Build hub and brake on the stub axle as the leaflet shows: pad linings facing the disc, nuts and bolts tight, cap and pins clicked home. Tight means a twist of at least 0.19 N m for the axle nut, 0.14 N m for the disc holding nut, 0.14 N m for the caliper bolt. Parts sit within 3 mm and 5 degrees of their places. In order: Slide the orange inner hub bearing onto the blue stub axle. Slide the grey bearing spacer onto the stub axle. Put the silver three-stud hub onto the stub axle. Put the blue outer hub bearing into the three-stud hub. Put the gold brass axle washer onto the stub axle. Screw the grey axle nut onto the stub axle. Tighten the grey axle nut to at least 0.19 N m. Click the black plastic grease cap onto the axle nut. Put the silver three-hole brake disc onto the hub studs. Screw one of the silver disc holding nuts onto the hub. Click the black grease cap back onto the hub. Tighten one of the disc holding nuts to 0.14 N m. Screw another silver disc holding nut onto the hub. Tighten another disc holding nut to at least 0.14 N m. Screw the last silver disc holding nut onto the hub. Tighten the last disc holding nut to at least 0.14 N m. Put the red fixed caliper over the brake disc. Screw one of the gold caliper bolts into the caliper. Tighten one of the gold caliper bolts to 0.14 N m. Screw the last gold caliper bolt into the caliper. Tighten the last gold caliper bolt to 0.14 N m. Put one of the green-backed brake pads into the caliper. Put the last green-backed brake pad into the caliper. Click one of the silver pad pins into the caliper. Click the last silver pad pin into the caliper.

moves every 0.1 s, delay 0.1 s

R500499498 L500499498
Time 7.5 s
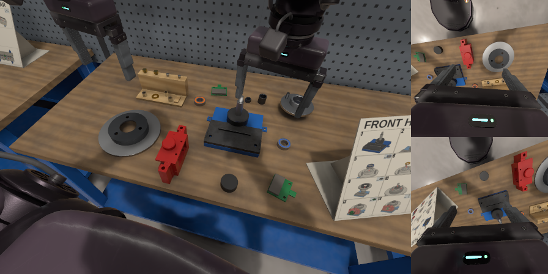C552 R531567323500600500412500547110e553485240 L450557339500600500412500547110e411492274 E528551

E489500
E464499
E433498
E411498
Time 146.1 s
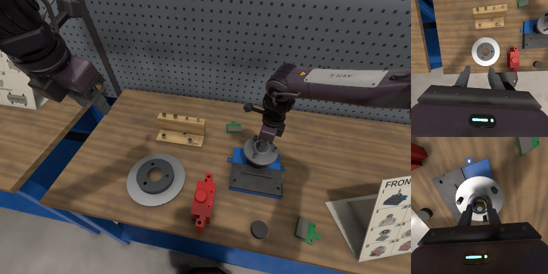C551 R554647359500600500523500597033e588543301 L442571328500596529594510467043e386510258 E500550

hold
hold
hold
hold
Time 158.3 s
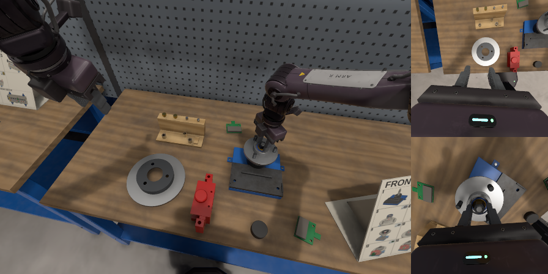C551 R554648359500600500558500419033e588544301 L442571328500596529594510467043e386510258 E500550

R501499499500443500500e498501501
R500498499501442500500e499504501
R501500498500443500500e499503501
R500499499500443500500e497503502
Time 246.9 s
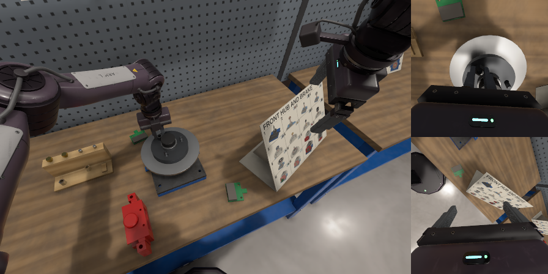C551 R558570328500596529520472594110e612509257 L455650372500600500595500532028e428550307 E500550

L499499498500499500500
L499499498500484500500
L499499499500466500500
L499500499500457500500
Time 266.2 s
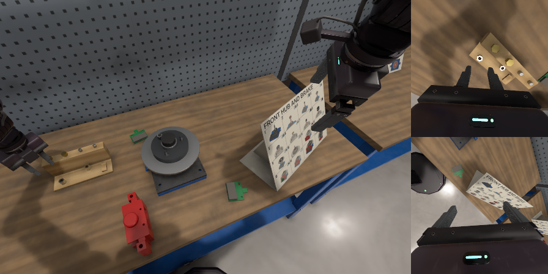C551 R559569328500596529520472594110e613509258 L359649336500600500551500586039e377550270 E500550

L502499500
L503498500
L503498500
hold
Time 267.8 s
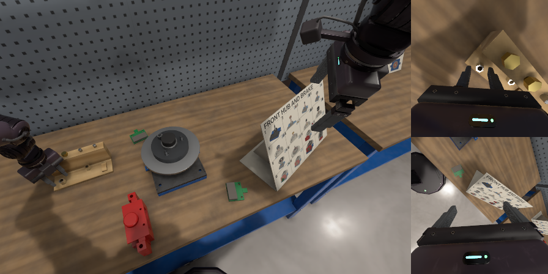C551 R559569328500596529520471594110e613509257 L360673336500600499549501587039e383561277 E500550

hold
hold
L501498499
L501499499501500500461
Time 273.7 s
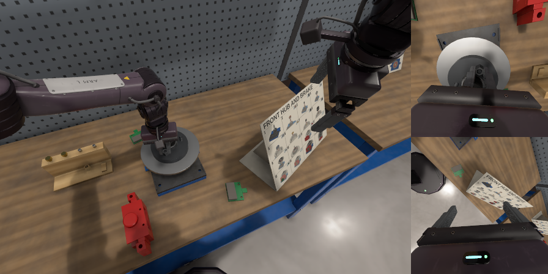C551 R558570328500596529520472594110e612509257 L463648352500600500401500485019e415549304 E500550

hold
hold
L500499499
hold
hold
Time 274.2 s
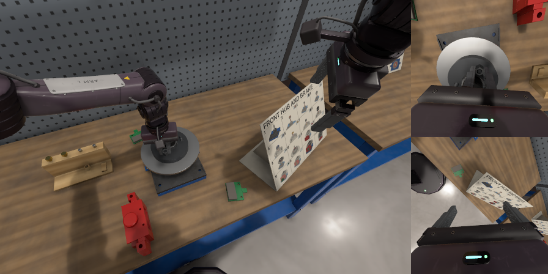C551 R558570328500596529520472594110e612509257 L463648352500600500401500485019e415549304 E500550

hold
L500500499500500500510
L500500499500500500507
hold
hold
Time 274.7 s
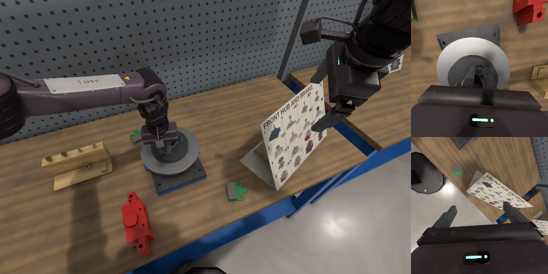C551 R558570328500596529520472594110e612509257 L463648352500600500401500485029e415549304 E500550

L499497499
L499487498
L499479498
L499486499
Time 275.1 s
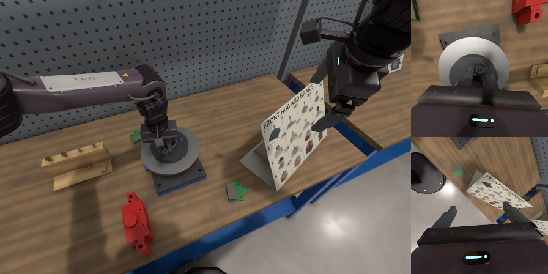C551 R558570328500596529520472594110e612509257 L463643352500600500401500485026e414547303 E500550

L500499499
L500511500
L500518500
L499513499501500500500
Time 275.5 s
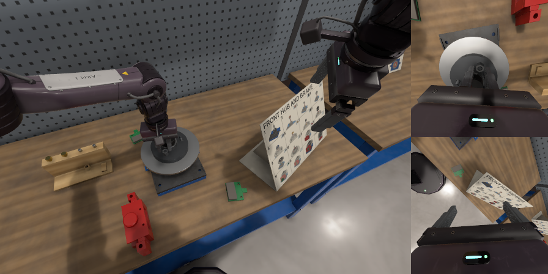C551 R558570328500596529520472594110e612509257 L463647352500600499401500485026e415549304 E500550

hold
hold
hold
hold
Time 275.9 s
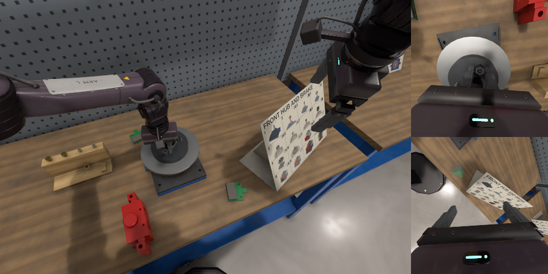C551 R558570328500596529520471594110e612509257 L463648352500600500401500485026e414549304 E500550

L499499499500500500475
hold
L499499498
hold
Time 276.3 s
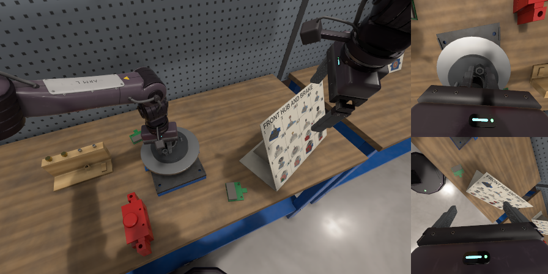C551 R558570328500596529520472594110e612509257 L463648352500600500401500485019e414549303 E500550

hold
hold
L500499498500504500500
L500499498500523500500e506493502
L500499498500544500500
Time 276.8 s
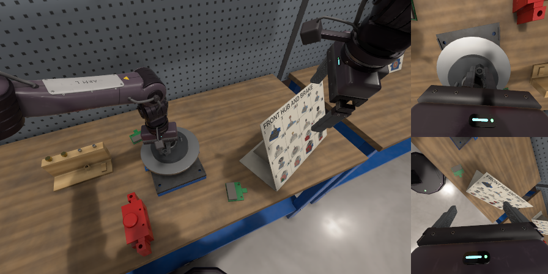C551 R558570328500596529520472594110e612509257 L463648352500600500400500492019e415548303 E500550

L500499498500553500500
L500499498500554500500e509488502
L500499498500554500500
L499499498500555500500
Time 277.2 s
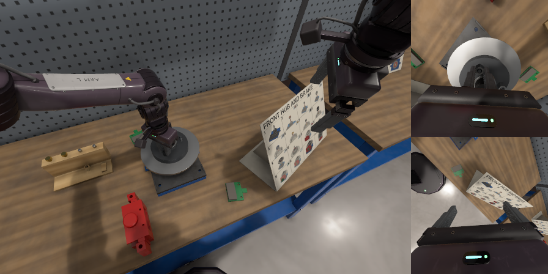C551 R558570328500596529520472594110e612509257 L463647352500600500424500565019e417542304 E500550

L499499498500555500500e507495502
L499499499500554500500e502501501
L499499499500554500500
L499499499501555500500e503500501
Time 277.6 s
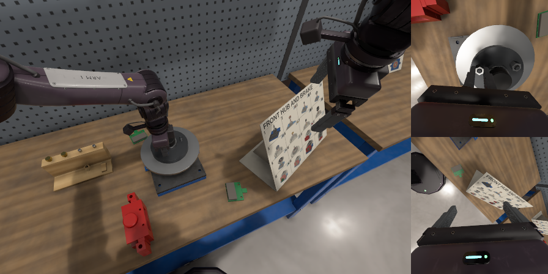C551 R558570328500596529520472594110e612509257 L463648352500600500497500600019e418540304 E500550

L499499499501555500500e501503501
L499499499500554500500e501503501
L499499499501554500500e502502501
L499499499501555500500e502502501
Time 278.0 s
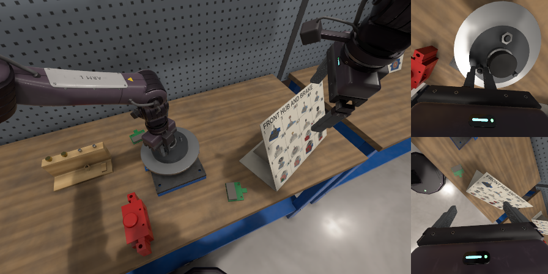C551 R558570328500596529520472594110e612509257 L463648352500600500573500569019e418541304 E500550

L499499499500555500500e503500501
L499499499500555500500e503500501
L500499499501555500500e502502501
L500499499501554500500e502501501
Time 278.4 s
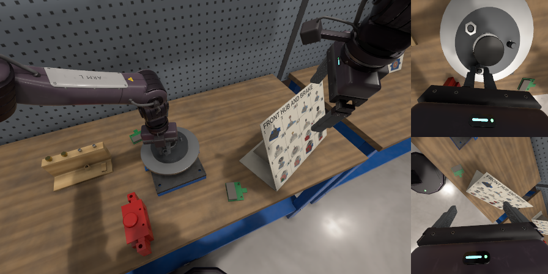C551 R558570328500596529520472594110e612509257 L463648352500600500600500492019e418541304 E500550

L500499499500554500500e502501501
L500499499500551500500e502502501
L500499499500532500500
hold
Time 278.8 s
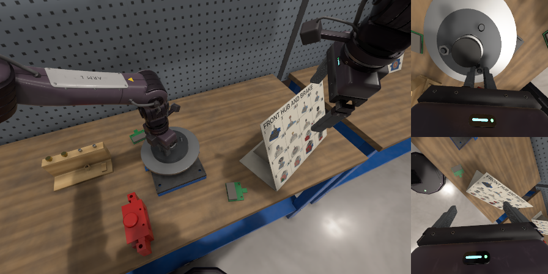C551 R558570328500596529520472594110e612509257 L463648352500600500566500425019e418541304 E500550

hold
hold
L500499499500500500510
L500499499500500500509
hold
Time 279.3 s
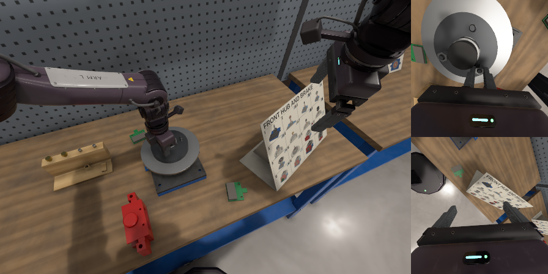C551 R558569328500596529520472594110e612509257 L463648352500600500564500423019e419541304 E500550

hold
L499497499500488500500
L499493499500468500500
L499493498500454500500
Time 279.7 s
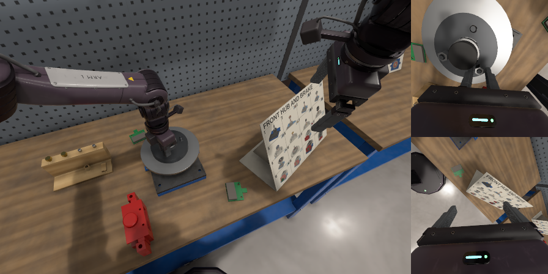C551 R558570328500596529520472594110e612509257 L463647352500600500574500433028e417542304 E500550

L499497498500449500500
L499499498500448500500
L499500499500449500500
L499500498500449500500
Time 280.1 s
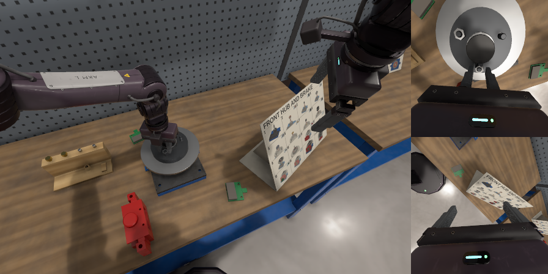C551 R558570328500596529520472594110e612509257 L463645352500600500600500503028e414547303 E500550

L499499497500449500500
L499499496500449500500e499502500
L499500496500449500500e500499501
L500499497500449500500e501499501
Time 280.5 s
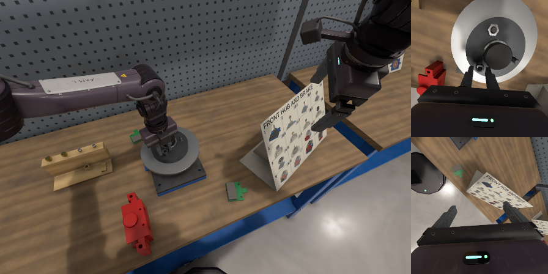C551 R558570328500596529520472594110e612509257 L463646351500600500568500573028e413550303 E500550

L500500497500449500500e502500501
L500499498500449500500e503499501
L499499499500448500500
L499501500500448500500e503505501
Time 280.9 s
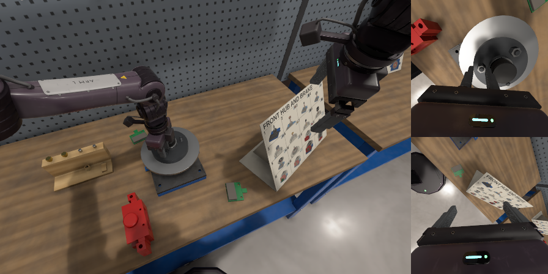C551 R558570328500596529520472594110e612509257 L463646351500600500497500600028e412550303 E500550

L499505502500449500500e506501503
L500505503500461500500
L500502501500482500500
L500500499500495500500
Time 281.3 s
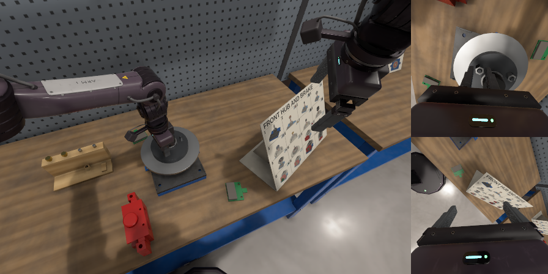C551 R558570328500596529520472594110e612509257 L463648352500600500437500578028e414551303 E500550

hold
hold
hold
L500500498500501500473
hold
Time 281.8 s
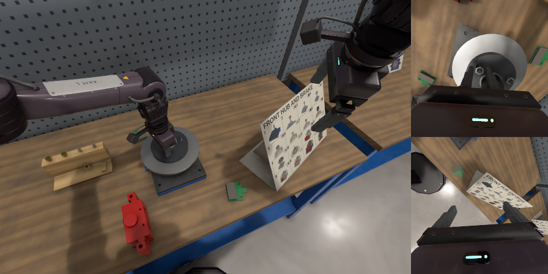C551 R558570328500596529520472594110e612509257 L463647352500600500436500577028e414551303 E500550

hold
hold
hold
hold
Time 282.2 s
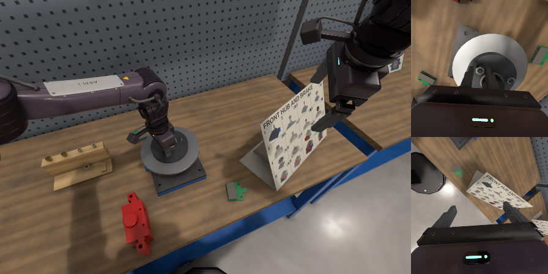C551 R558570328500596529520472594110e612509257 L463648352500600500437500577019e414551303 E500550

L500499498500503500500
L500499498500521500500
L500499498500541500500
L500499498500550500500e506488502
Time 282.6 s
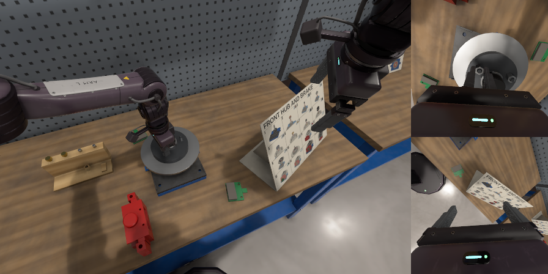C551 R558570328500596529520472594110e612509257 L463648352500600500455500589019e414550303 E500550

L500499498500552500500
L500499498500551500500
L500499498500551500500
L500499498500552500500e510486502
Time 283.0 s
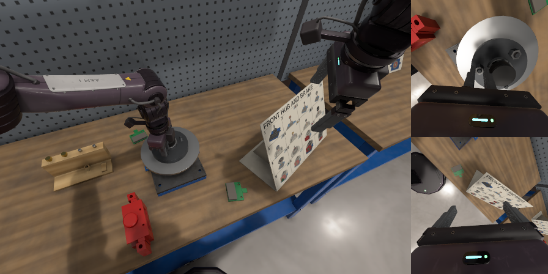C551 R558570328500596529520472594110e612509257 L463648352500600500532500595019e416545304 E500550

L500499499500551500500
L500499499500551500500e505495501
L500499499500551500500
L500499499500551500500e503500501
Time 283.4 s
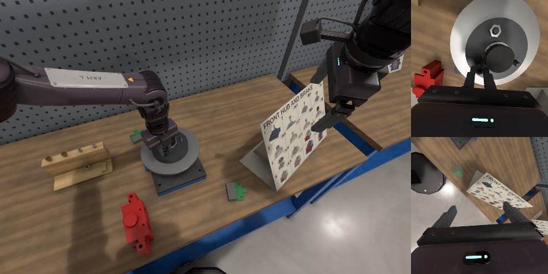C551 R558570328500596529520472594110e612509257 L463648352500600500589500545019e419540304 E500550

L500499499500551500500e501504501
L500499499500551500500e501504501
L500499499500552500500e501503501
L500499499500552500500e501503501
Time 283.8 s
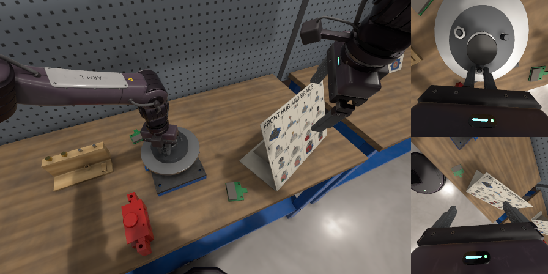C551 R559570328500596529520472594110e612509257 L463648352500600500595500468019e418541304 E500550

L500499499500548500500
L500499499500529500500
L500499499500510500500
hold
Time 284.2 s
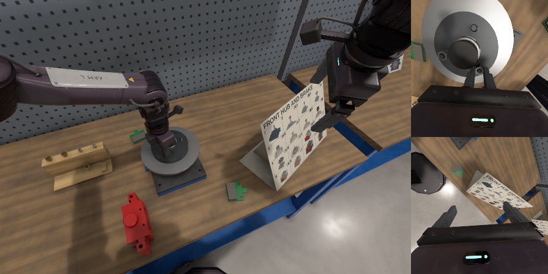C551 R558570328500596529520472594110e612509257 L463648352500600500564500423019e419540304 E500550

hold
L500499499500500500510
L500499499500500500509
hold
hold
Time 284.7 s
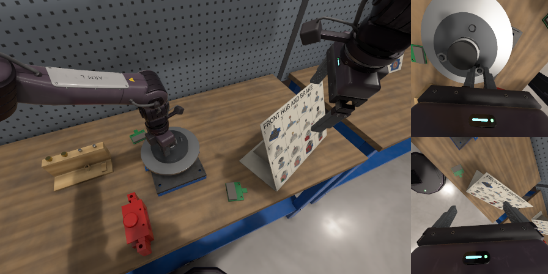C551 R558570328500596529520472594110e612509257 L463648352500600500563500422028e419540304 E500550

L500499498500496500500
L499496498500476500500
L499494498501456500500
L498495499501447500500
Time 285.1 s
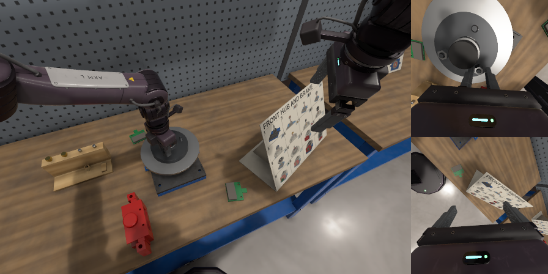C551 R558570328500596529520472594110e612509257 L463647352500600500581500441028e417542304 E500550

L499498499500446499500
L499499499500445499500
L499500498500445500500
L499500497500445500500
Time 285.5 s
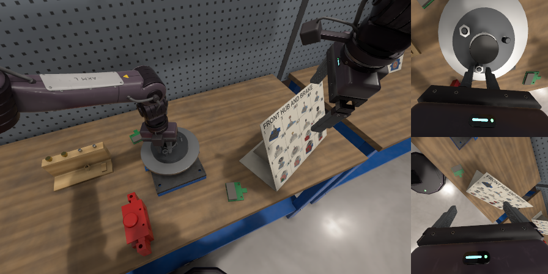C551 R558570328500596529520472594110e612509257 L463646352500600500598500520028e414548303 E500550

L499499496500445500500e499505500
L499499495499446500500e501500501
L500499496500446500500e502499501
L499500497500445500500e501501501
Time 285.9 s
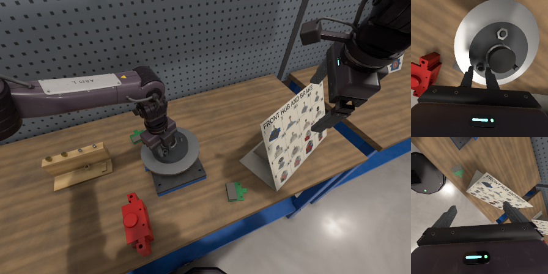C551 R558570328500596529520471594110e612509257 L463646351500600500551500586028e413550303 E500550

L499499499500445500500e502502501
L499500500500445500500e502502502
L500500500500445500500e503501502
L500498502500445499500e505500501
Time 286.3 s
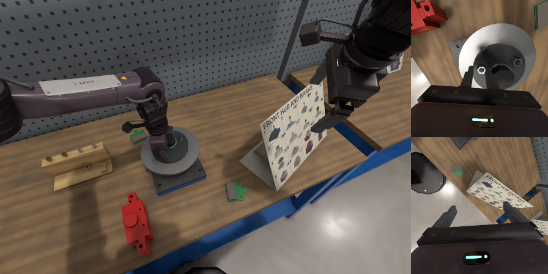C551 R558570328500596529520472594110e612509257 L463647351500600500470500595028e413551303 E500550

L500499502500446499500e504500502
Re498499502 L500499501500446500500e505502502
L500500499500445500500e504499502
L500503498500445500500
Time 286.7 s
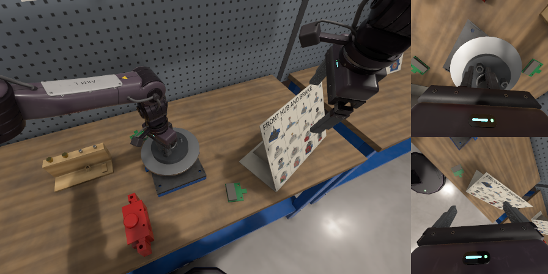C551 R558570328500596529520472594110e612509257 L463647352500600500409500542028e414550303 E500550

L500503500500449500500
Re499501503 L499505498499469500500e502508501
L499501499500490499500
hold
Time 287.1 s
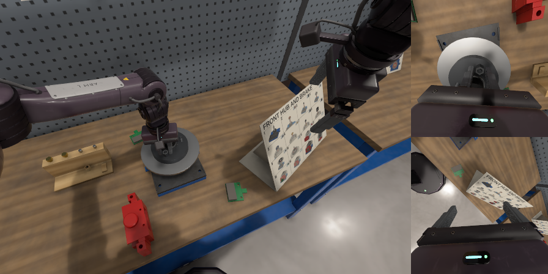C551 R558570328500596529520472594110e612509257 L463648352500600500401500484028e413553303 E500550

L499499498500500500500
hold
hold
L499499499
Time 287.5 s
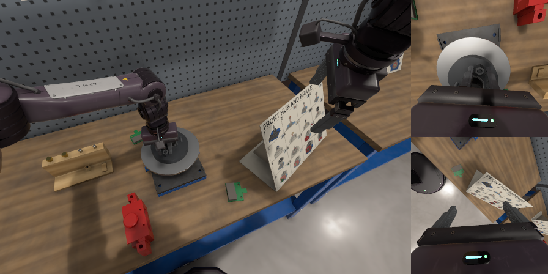C551 R558570328500596529520472594110e612509257 L463648352500600500401500484028e413553303 E500550

L499499499500500500473
hold
L499499499
hold
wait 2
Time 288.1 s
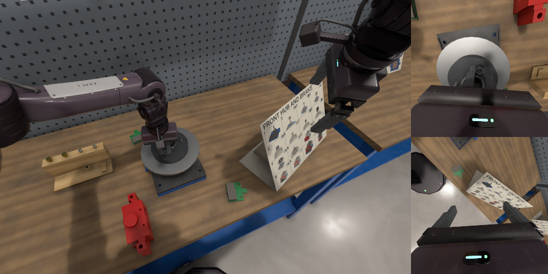C551 R558570328500596529520472594110e612509257 L463648352500600500401500483019e413553303 E500550

L499499499501504500500
L500499499501523500500
L500499499500544500500
L500499499500553500500e508487503
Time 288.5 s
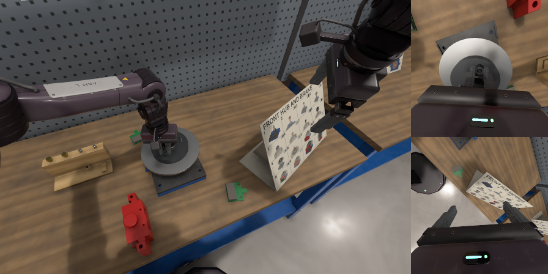C551 R558570328500596529520472594110e612509257 L463648352500600500402500518018e414552303 E500550

L500499499500555500500
L500499499500555500500
L500499499501554500500
L500499499501554500500e510487502
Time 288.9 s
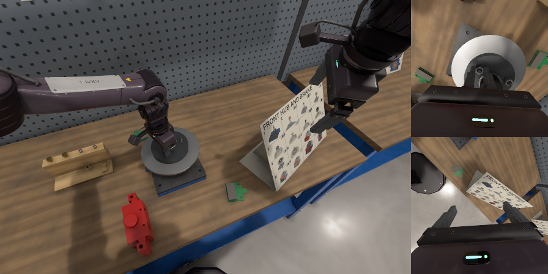C551 R558571328500596529520472594110e612509257 L463649352500600500447500585018e416546304 E500550

L500499499500555500500
L500499499500555500500
L500499499501555500500e505495501
L500499499501555500500e502502501
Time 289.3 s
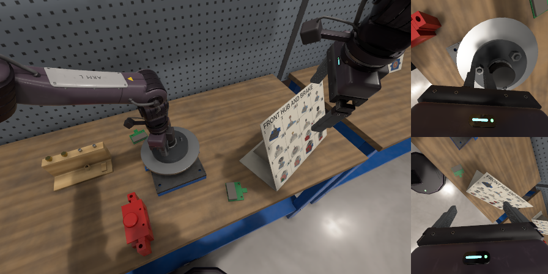C551 R558570328500596529520472594110e612509257 L463648352500600500528500596018e418540304 E500550

L500499499500555500500e501504501
L500499499500555500500
L500499499500554500500e502501501
L500499499500555500500
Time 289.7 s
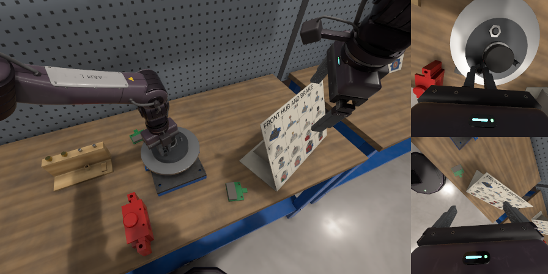C551 R558569328500596529520471594110e612509257 L463648352500600500590500543018e419541304 E500550

L500499499500555500500e502501501
L500499499501554500500e500506501
L500499499500554500500
L500499499500555500500e502502501
